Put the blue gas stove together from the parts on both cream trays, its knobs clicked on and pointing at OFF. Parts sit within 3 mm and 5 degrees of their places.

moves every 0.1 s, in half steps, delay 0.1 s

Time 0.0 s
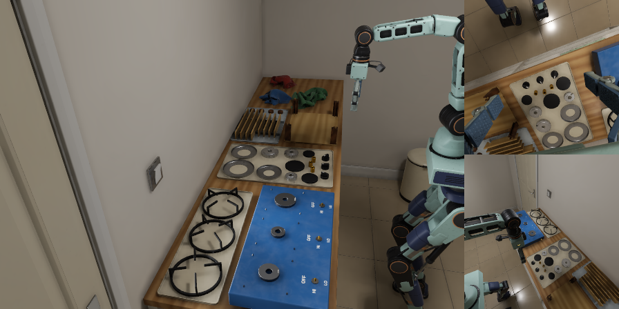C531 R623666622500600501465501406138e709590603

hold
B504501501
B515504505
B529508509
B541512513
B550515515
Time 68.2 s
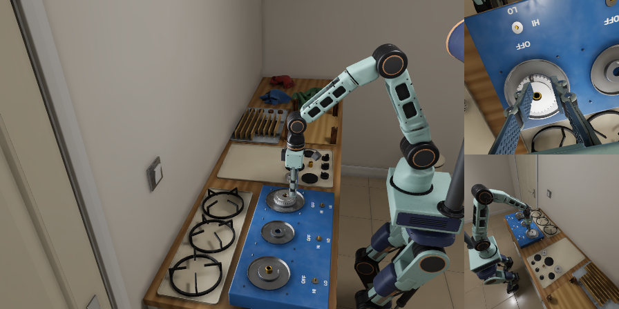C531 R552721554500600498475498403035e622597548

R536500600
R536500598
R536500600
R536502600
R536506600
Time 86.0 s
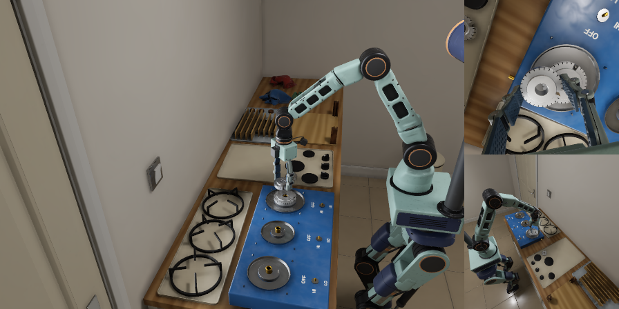C531 R542723567500600500550500413069e614602558

R478484400498462500500
R478486406498464500500
R478486404500464500500
R476486402500464502500
R476490400498462502500
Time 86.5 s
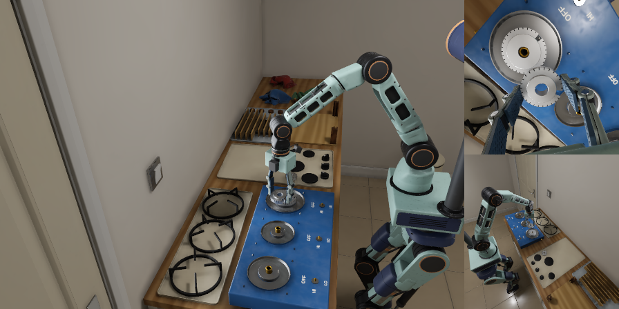C531 R535719537500600501579500439069e610604549

R478494400498462500500
R478498402500464500500
R478502402500464500500
R478504400498464500500
R476508402498464500500
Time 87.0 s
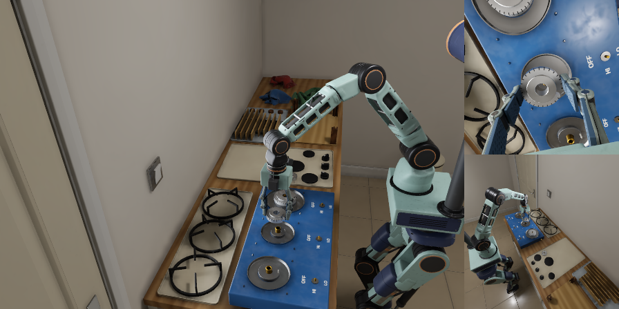C531 R529719509501600500596499471069e601610541

R478512402498464502500
R478516402498462502500
R478518402498462502500
R478520404498464500500
R478520404498464502500
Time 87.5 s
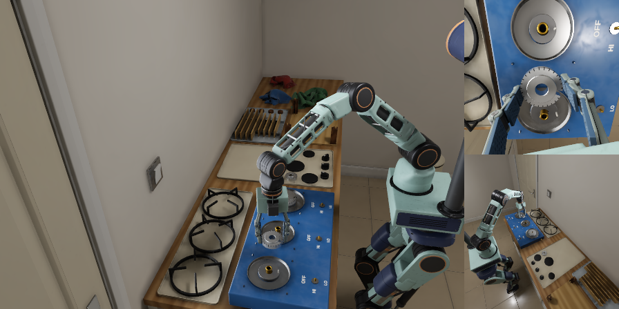C531 R523723485501600500600499503069e593619532

R478520412500468502500
R484514430500474502500
R488510450498480502500
R494504476
R498500494
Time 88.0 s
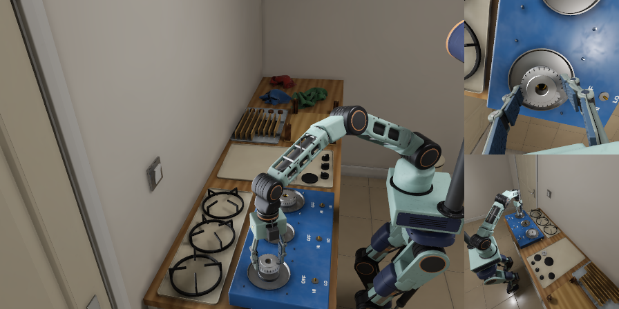C531 R519727466500600500596500528069e586634518

R500498502500500500500
hold
R500500500
hold
R500502500500500498500
R502504500
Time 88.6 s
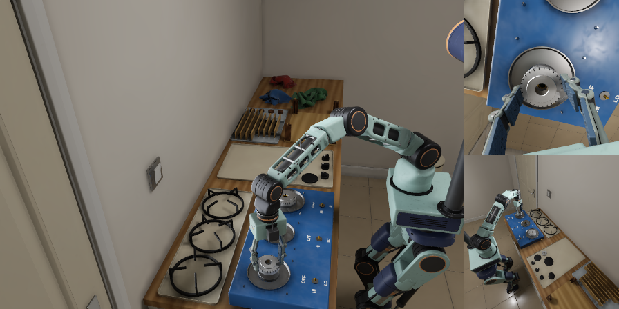C531 R519727466501600500596499528069e586635518

R500506498
R500506498
R500508500
R500510500
hold
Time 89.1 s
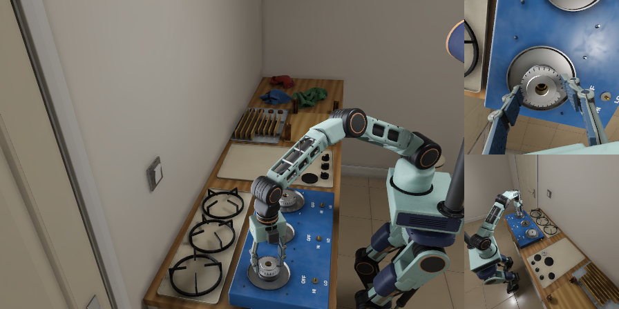C531 R519730465501600500596499528069e585636518

hold
hold
R502504502
R502512502
R500514502
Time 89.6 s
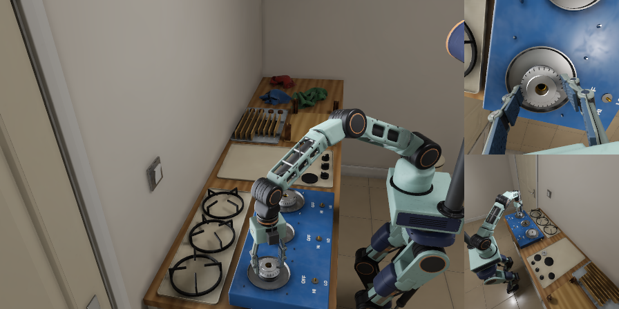C531 R519731466501600500596499528069e585636518

R500514500
R500508500
R500502500500500500515
hold
R500500500
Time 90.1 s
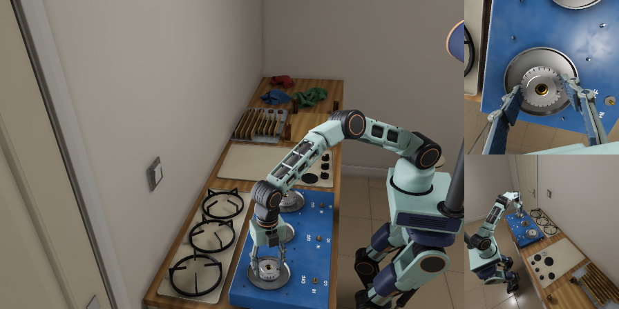C531 R519733466501600500596499528076e584637518

hold
hold
hold
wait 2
R500476502
R502452510500500500486
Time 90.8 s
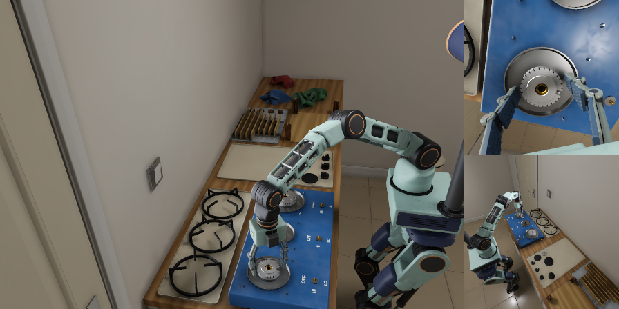C531 R519733466501600500596499528085e584637518

R512444540500498500500
R520452572
R524468592500496500500
R526486598500494500500
R526496600
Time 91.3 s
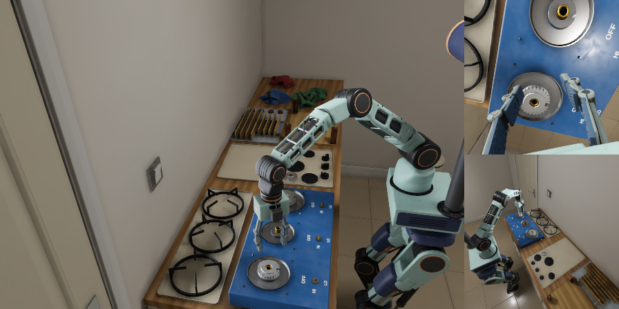C531 R523721482501600500595499530071e590623529

R526500602500496498500
R526502600500496498500
R526504602502496498500
R526502600502494500500
R526502600
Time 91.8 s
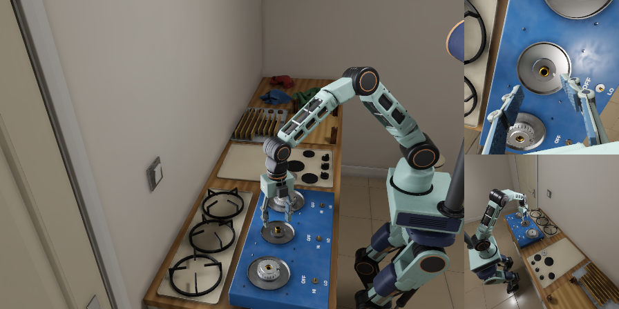C531 R531721513501600500594499535071e602610547

R526502602502496500500
R524504600502496498500
R526504602500496498500
R526504602500496500500
R526502600502496500500
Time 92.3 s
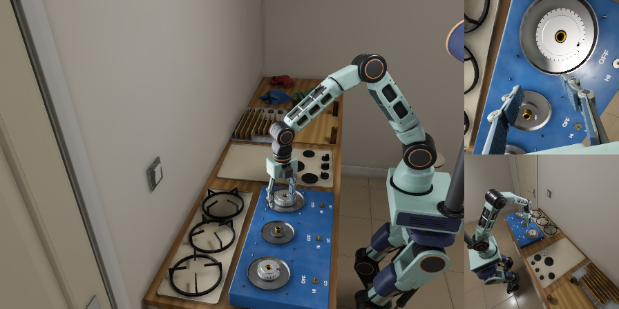C531 R539722541501600500592499539071e611605559

R526502600502494500500
R524502600
R526504602500496500500
R526506602500496500500
R526510600502496500500
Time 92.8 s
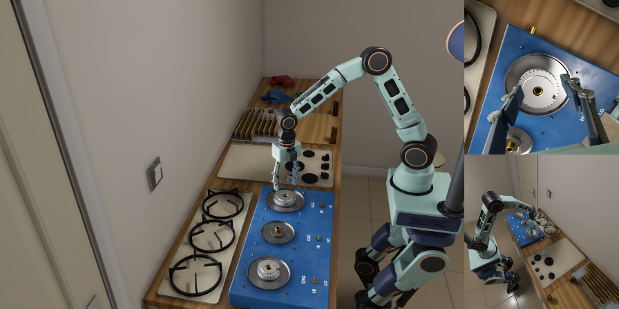C531 R545723567500600500591500542071e617603567

R526514598502496500500
R524520598500496500500
R524526600500496500500
R524532600502496500500
R524536594502494500500
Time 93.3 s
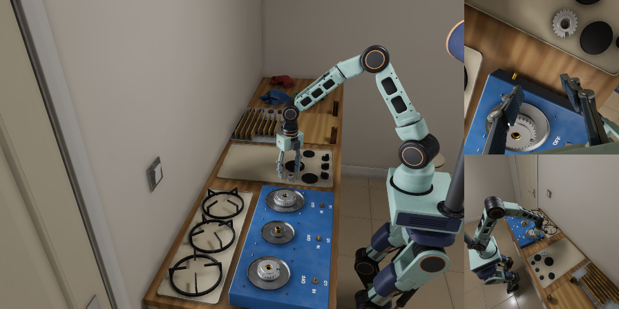C531 R552728594500600500589500546071e621605578

R524540592
R522544586502496500500
R520544578502496500500
R516534560
R512524542
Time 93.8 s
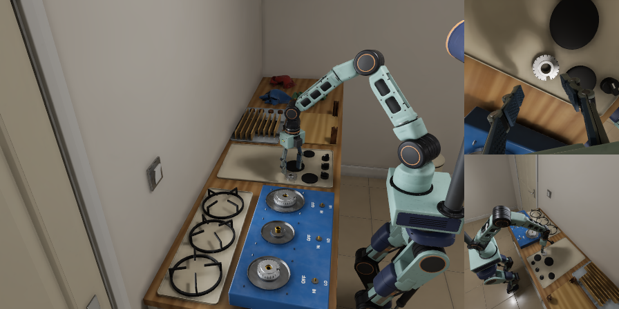C531 R559740619501600500587499550071e621613593

R506512522502498502500
hold
R500498498500500500500
hold
hold
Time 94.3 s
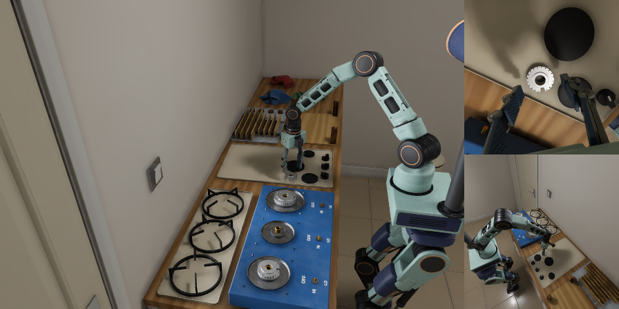C531 R560742621500600500586500550071e621614594

R498518500
R496534502
R496538502
R498534500e480514504
R500526500
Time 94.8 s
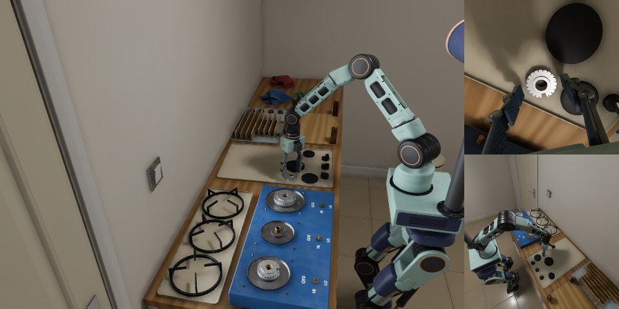C531 R559748622500600500586500550071e619617596

R500518500
R500508500
R500502500
hold
R500500500500500500460
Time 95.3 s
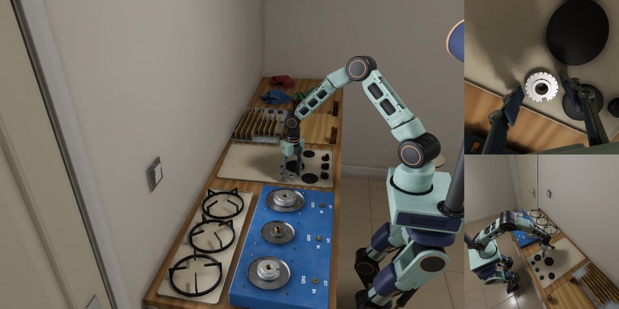C531 R559752621500600500586500550071e617619596

R500500500500500500460
R500500500500500500460
R500500500500500500460
R500500500500500500490
R500500500500500500490
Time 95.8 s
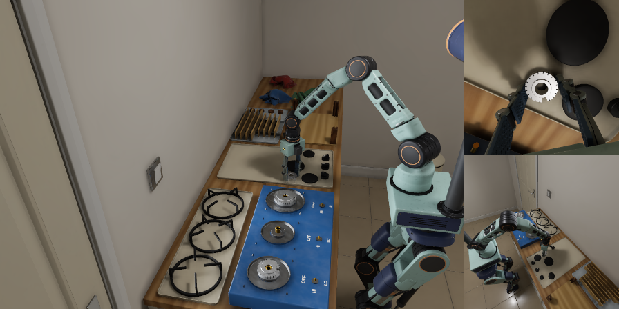C531 R559752621500600500586500550054e617619596

R500500500500500500490
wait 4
R500480500
R498458496500498500500
R494436476500490500500
R490428452500484500500
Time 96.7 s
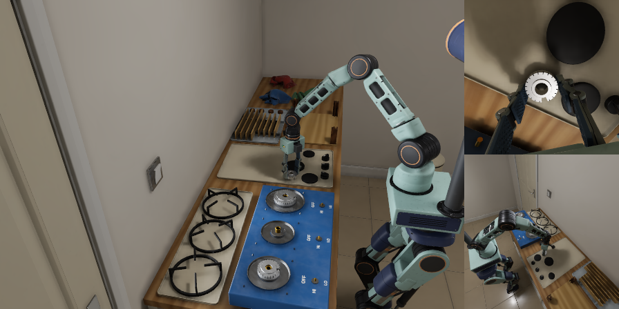C531 R559747621500600500586500551054e618617595

R484432430500480498500
R478444414500478498500
R476460406500478498500
R474468402498480500500
R474472400498480500500
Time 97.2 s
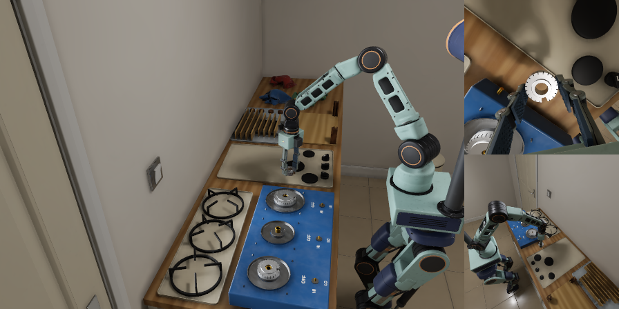C531 R553730599501600501574499568054e621606581

R474474398498478500500
R476476398498478500500
R476476400498480500500
R474474400500480500500
R472474398500478500500
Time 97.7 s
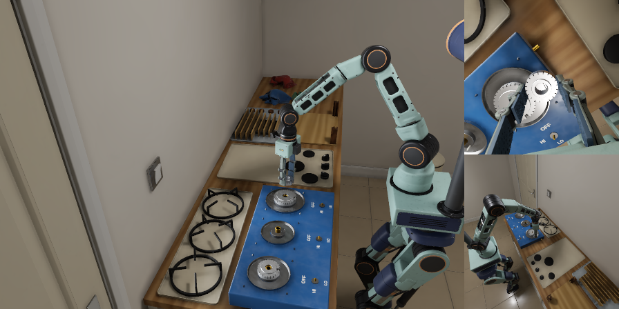C531 R547724574500600500561500580054e620603573

R474480396498478500500
R474486398498478500500
R474494398500478500500
R474502398500480500500
R474508394498478500500
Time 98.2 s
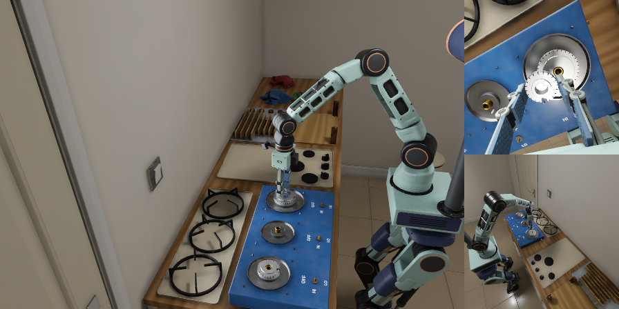C531 R539719543501600501541499591054e611605563

R474514398498480500500
R474522404498480502500
R476526412498482502500
R482522430498484502500
R488516454500490500500
